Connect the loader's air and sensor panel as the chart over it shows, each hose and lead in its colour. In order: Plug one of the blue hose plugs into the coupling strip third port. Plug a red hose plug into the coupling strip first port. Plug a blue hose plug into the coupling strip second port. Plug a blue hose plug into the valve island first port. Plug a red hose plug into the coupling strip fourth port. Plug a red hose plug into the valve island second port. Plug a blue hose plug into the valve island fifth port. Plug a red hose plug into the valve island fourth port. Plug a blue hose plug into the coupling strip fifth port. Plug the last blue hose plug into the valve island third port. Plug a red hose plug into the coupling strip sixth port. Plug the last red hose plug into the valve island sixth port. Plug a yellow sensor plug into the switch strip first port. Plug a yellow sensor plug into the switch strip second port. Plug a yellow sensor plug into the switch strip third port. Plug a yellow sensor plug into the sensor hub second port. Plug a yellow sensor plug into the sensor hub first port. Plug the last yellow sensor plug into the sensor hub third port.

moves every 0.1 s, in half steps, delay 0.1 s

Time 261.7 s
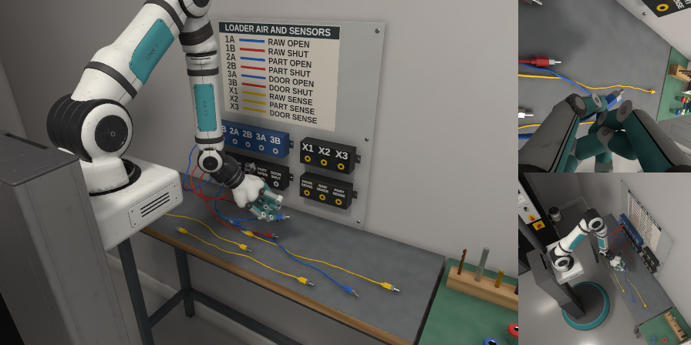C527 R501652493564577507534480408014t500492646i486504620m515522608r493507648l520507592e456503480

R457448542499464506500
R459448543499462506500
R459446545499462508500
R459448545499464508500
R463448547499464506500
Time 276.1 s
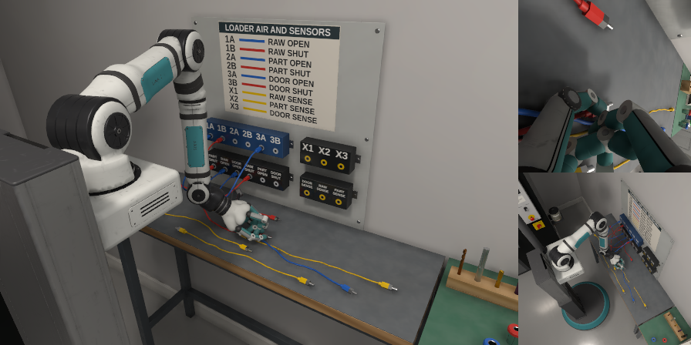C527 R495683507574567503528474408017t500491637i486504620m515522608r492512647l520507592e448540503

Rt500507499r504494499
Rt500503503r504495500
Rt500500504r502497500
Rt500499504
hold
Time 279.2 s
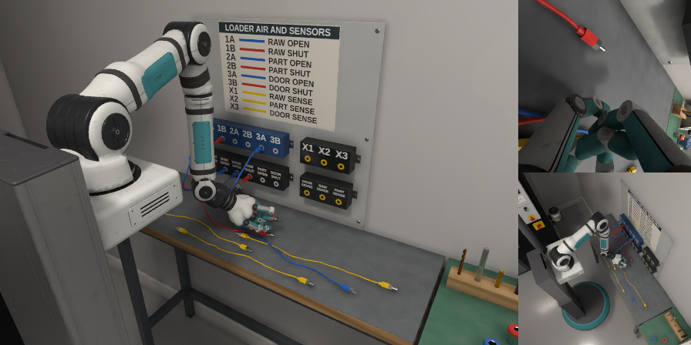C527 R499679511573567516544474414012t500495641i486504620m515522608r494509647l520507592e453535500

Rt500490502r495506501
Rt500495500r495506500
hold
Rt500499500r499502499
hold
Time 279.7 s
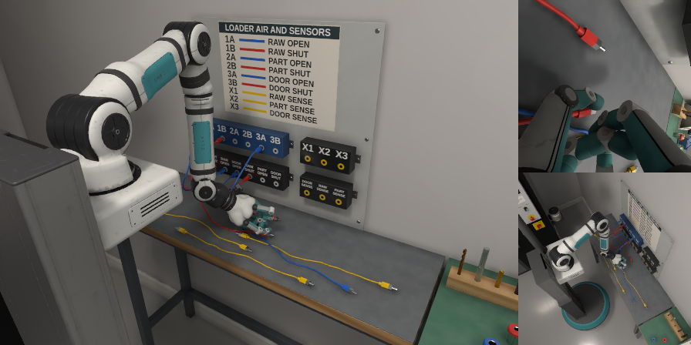C527 R499679511573567516544474414025t500485642i486504620m515522608r488516648l520507592e453535500

Rt500499501r500500499
Rt500499501
Rt500498502
Rt500498502
Rt500498502
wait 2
R499502496500510500500
R497506495500520500500
R495510495498526500500
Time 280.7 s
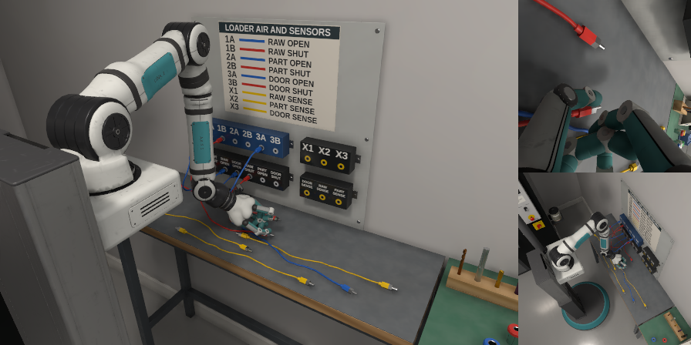C527 R498680511574567511537474411028t500482646i486504620m515522608r488516647l520507592e451536501

R495512493498528500500
R495512493500518500500
R497514495
R501512496500502500500
R502510498
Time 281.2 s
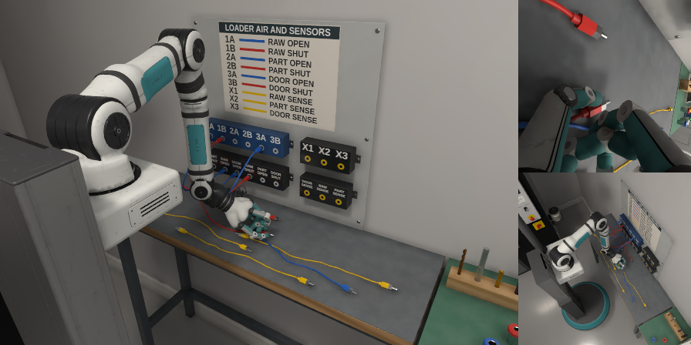C527 R497683509575567500524473407028t500482646i486504620m515522608r488516647l520507592e449540503

R500506498
hold
hold
hold
Rt500504500r502497500
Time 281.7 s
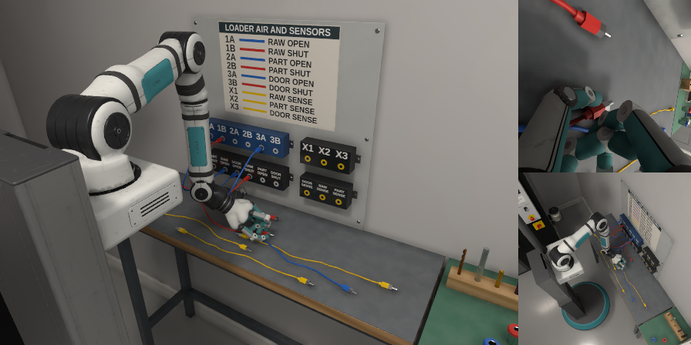C527 R497684510575567500524473407028t500482646i486504620m515522608r488516647l520507592e449541504

Rt500508500r505493500
hold
Rr505493499
Rt500509496r504493499
Rt500513491r503492499
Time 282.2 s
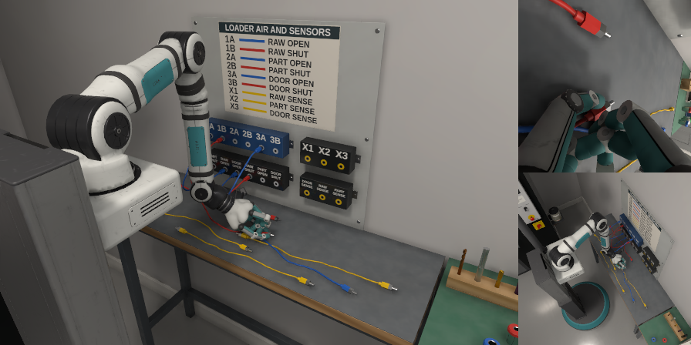C527 R497684510575567500524473407020t500488646i486504620m515522608r492513649l520507592e449541504

Rt500513491
Rr503488496
Rt500504496
Rt500499498
hold
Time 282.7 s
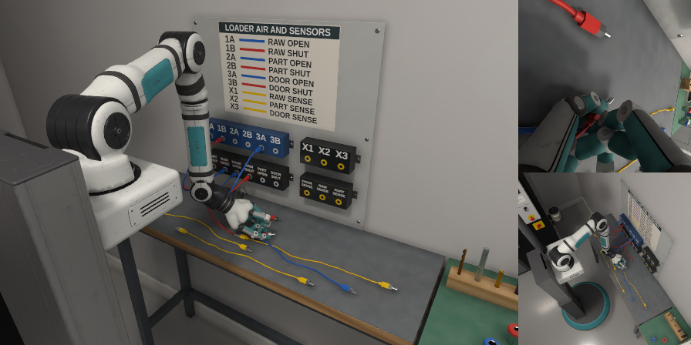C527 R497684509575567500524473407019t500490642i486504620m515522608r491513651l520507592e449541504

hold
R506494501500498500500t500507495
R512490502500494500500t500509494
R520492503502486500500t500511493
R527496506502476500500t500512492
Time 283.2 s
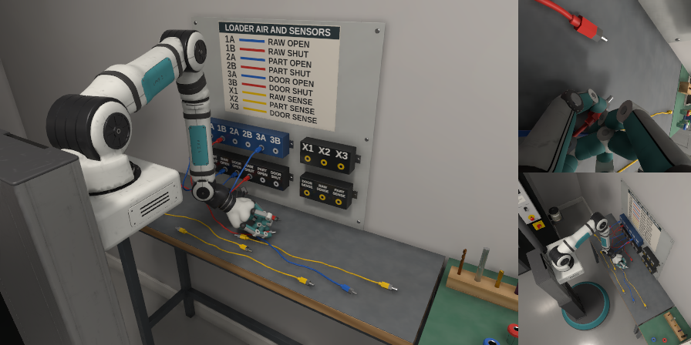C527 R500683511575567504529473408019t500491642i486504620m515522608r491513651l520507592e451540502

R531498509500468500500t500512492
R529500508500468500500t500512492
R519502505500478500500
R508504499500490500500
R502504498
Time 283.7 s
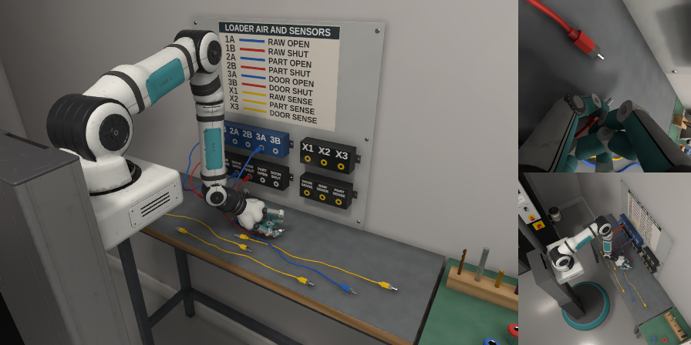C527 R506684513572567520549472417018t500496639i486504620m515522608r488516653l520507592e460540498

Rt500498502
Rt500497501
Rt500497499
Rt500500498
Rt500486502r495506501
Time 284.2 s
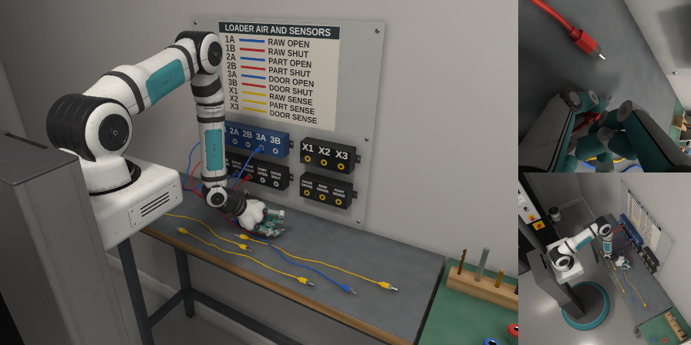C527 R506684513572567520549472417018t500489642i486504620m515522608r492511650l520507592e460541498

R500498498t500486501r495506501
Rt500486501r495506501
Rt500499500r495507500
Rt500505501r495507500
Rt500507501r495507500
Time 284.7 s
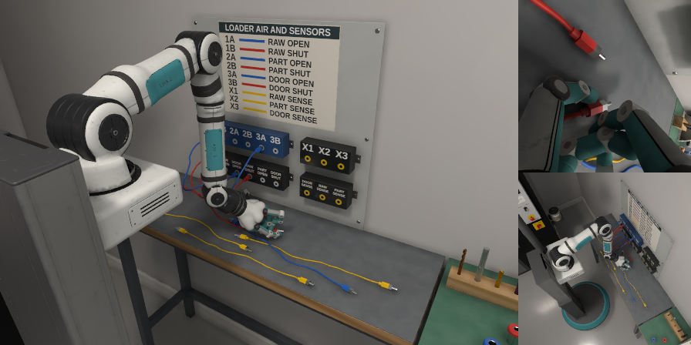C527 R506684513572567520549472417033t500477643i486504620m515522608r486519650l520507592e460540498

Rt500503502r495507499
hold
Rr498502498
Rr499501499
hold
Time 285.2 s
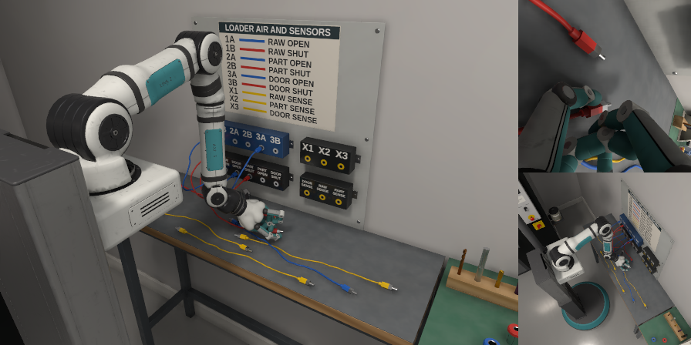C527 R506684513572567520549472417036t500480645i486504620m515522608r482525648l520507592e460540498

Rr499501500
Rt500501500
R500492498
R500478498
R489472492502500502500
R468476483503504505500
R457482479506506503500
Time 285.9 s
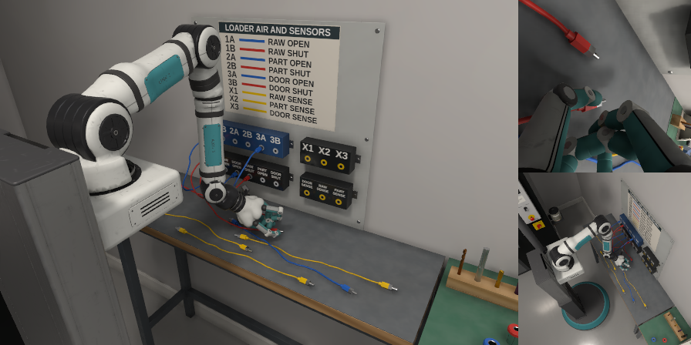C527 R503679512571568520548474416036t500481645i486504620m515522608r481526648l520507592e458535498

R454486481506506503500
R466490485504506503500
hold
hold
hold
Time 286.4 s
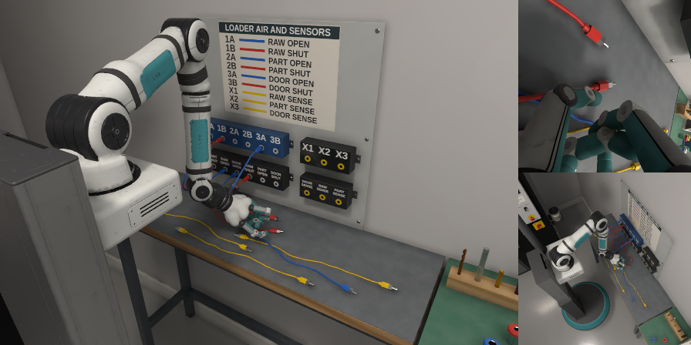C527 R496678509571568519545477414036t500481645i486504620m515522608r481526648l520507592e453533500

hold
Rt500504500r505492500
Rr505493501
Rr505493500
Rr507491498
hold
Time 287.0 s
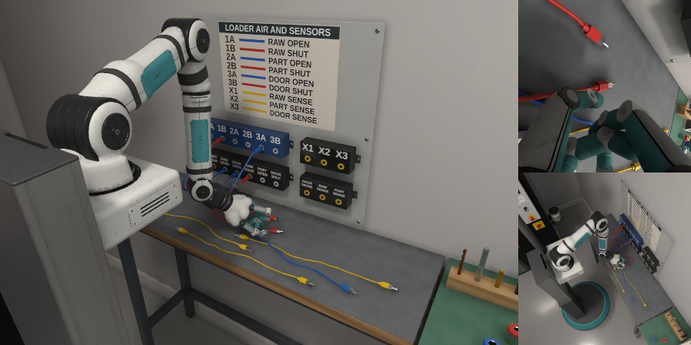C527 R496678509571568519545477414027t500485645i486504620m515522608r486518649l520507592e453533500

hold
Rr502497499
hold
hold
R502502502500510500500
R505508507498522500500t500501500
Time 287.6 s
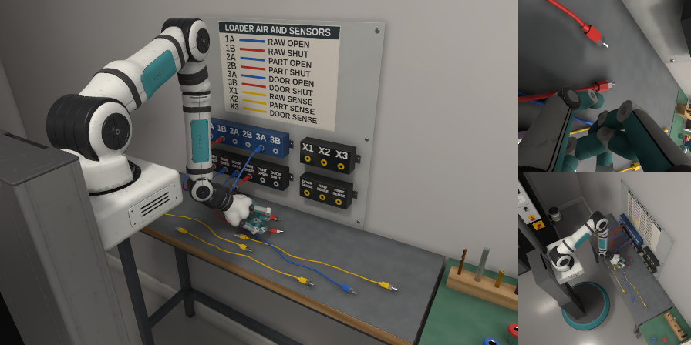C527 R496678509571568518544477413021t500485645i486504620m515522608r492511647l520507592e452533500

R508510513498532500500
R508512515498536500500
R508512515498538500500
R510510514498538500500
R508510513498532502500
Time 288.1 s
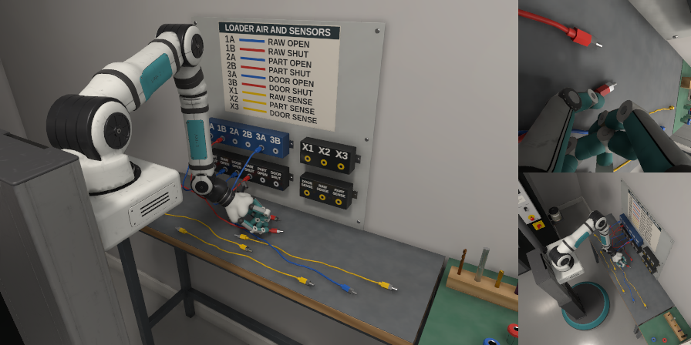C527 R498681513573568494515476404020t500486645i486504620m515522608r492511647l520507592e447538503

R506508511500526502500
R503504505500516500500
hold
hold
hold
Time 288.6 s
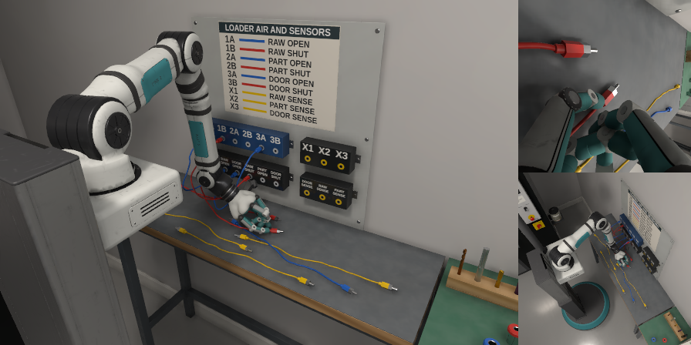C527 R499683515571568482499475403020t500486645i486504620m515522608r492511647l520507592e447541504

R505504497
R509510495
R511510496
R509504495
hold
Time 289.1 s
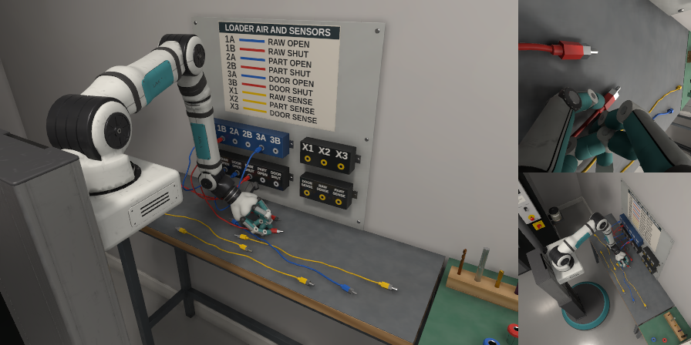C527 R501685514571568482499475403020t500486645i486504620m515522608r492511647l520507592e449543504

R501500496
hold
hold
Rt500508500r505494499
hold
Rt500508499r504494498
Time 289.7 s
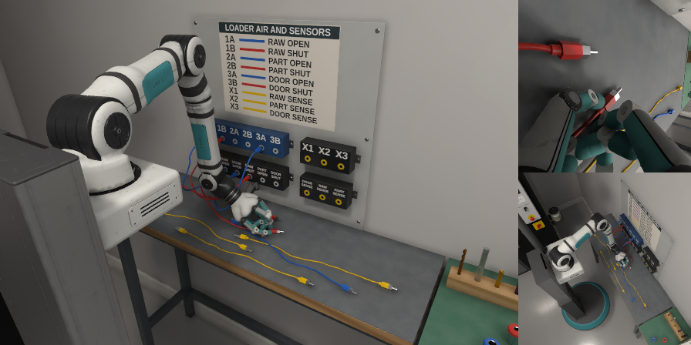C527 R501685514571568482499475403016t500490646i486504620m515522608r494509647l520507592e449543504

Rt500510495r505492496
Rt500513491r506488493
Rt500511492r506486492
Rr506485491
Rr506483490
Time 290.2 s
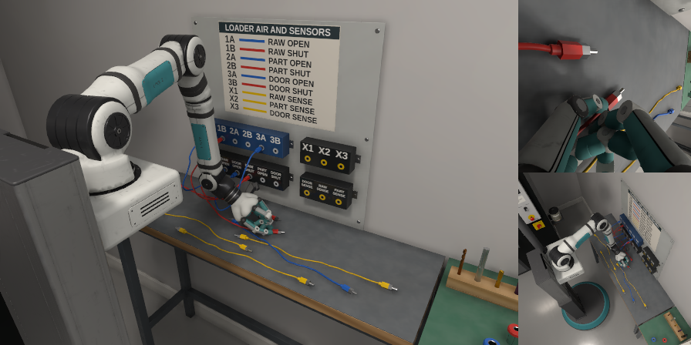C527 R501685514571568482499475403014t500493645i486504620m515522608r494510648l520507592e449543504

Rr505483490
hold
hold
R499490496
R497480492500498500500
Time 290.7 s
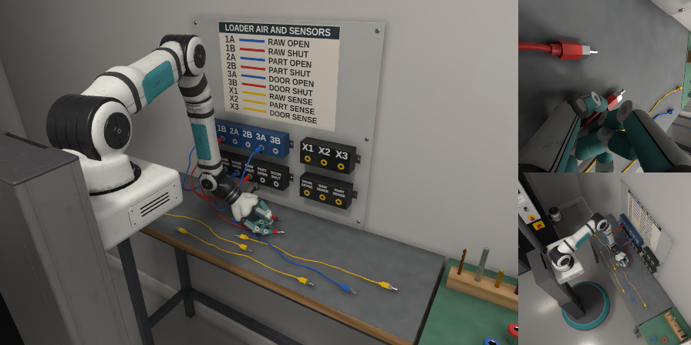C527 R501685514571568482499475403014t500492646i486504620m515522608r494508647l520507592e449542504

R487468480501494504500
R475458464503490507500
R461452446504484511500
R451452432504480517500
R446452425503476519500
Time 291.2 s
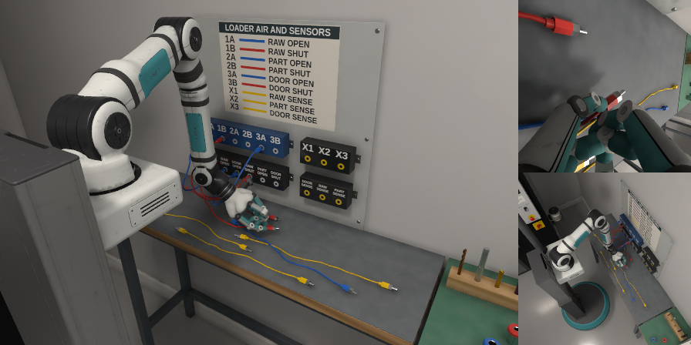C527 R493675505568573491511477403014t500492646i486504620m515522608r494508647l520507592e447525499

R444452429503476519500
R441450451502476516500
R438446479500476514500
R436440511498476514500
R433436533498476514500
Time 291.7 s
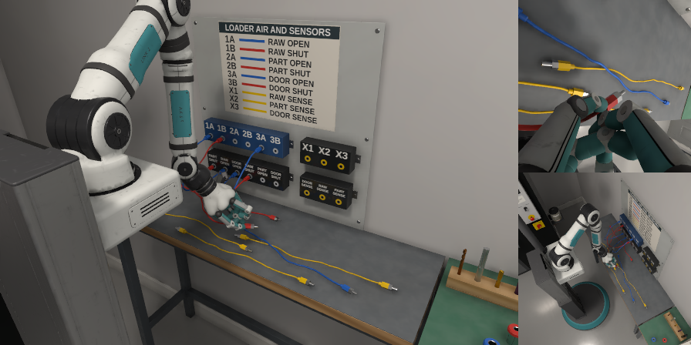C527 R476661494556583506537483409014t500492646i486504620m515522608r493508647l520507592e440505489

R433436541498478512500
R435434545498478512500
R438434548496476512500
R444438548497474510500
R464446553499474504500
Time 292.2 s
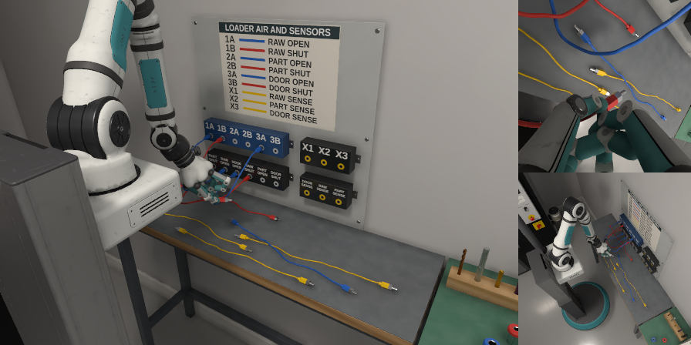C527 R458643506544588516558485420014t500493646i486504620m515522608r493508647l520507592e426487473

R490452557502472498500
R516460559505468495500
R534464560508466489500
R540466560510466487500
R540468560510466487500
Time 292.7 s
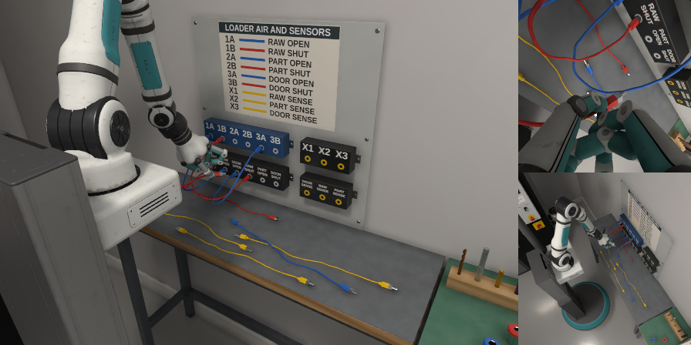C527 R460631525541585533580483442014t500492646i486504620m515522608r493507647l520507592e427483467

R540468558512466488500
R540470556512468490500
R538476556511472492500
R537488552509478493500
R533502547507488497500
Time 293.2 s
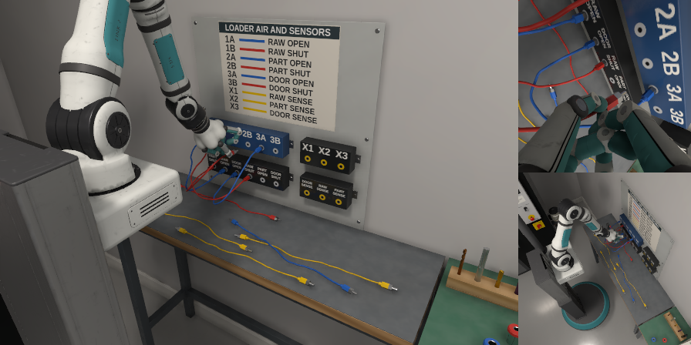C527 R470625540537578551591480463014t500492646i486504620m515522608r493507647l520507592e434484467

R528512541504494499500
R522510530
R514506516
R506502503500500500500
R502498498
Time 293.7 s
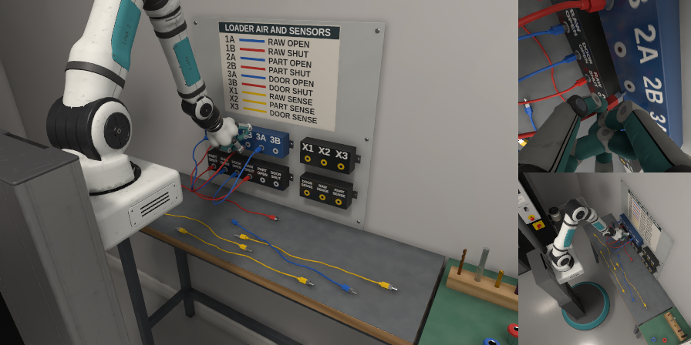C527 R476627550536576554592480467014t500492646i486504620m515522608r493508647l520507592e437489472

hold
hold
R504498501500492502500
R507496505497486504500
R510496503498490502500
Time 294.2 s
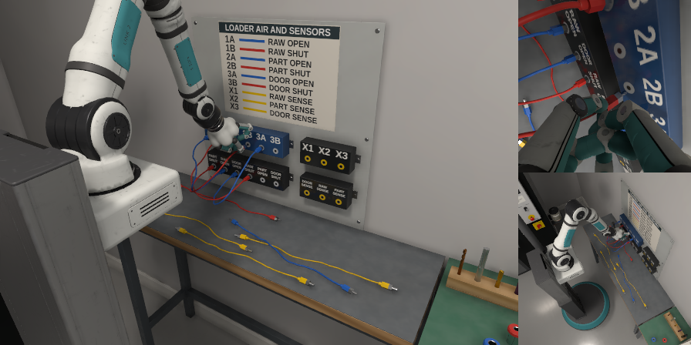C527 R476627550533577555594480471014t500492646i486504620m515522608r493507647l520507592e439488472

R506496501
R502498500
R502498502
R504498503
R504498501
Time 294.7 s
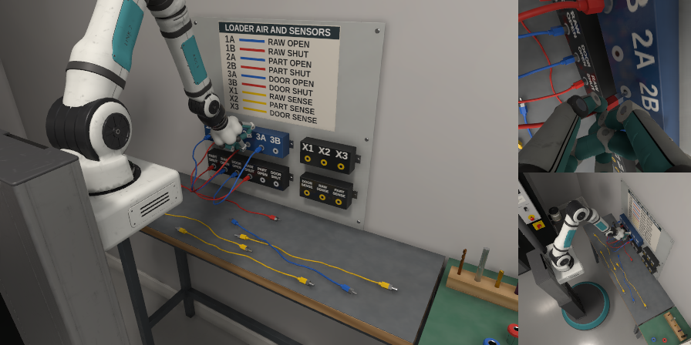C527 R477627552531577555595480474014t500492646i486504620m515522608r492507647l520507592e439489472

R504498501500500500500
hold
hold
R503496496
R501496494
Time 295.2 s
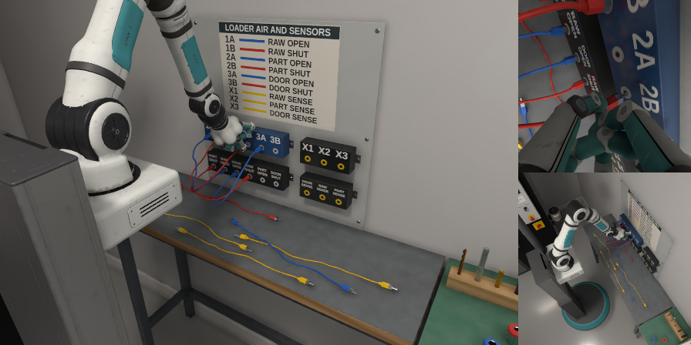C527 R477627552531578555595480474014t500492646i486504620m515522608r492507647l520507592e439489472

R499498494
R496500497
R498500500
R502498500
R504498501
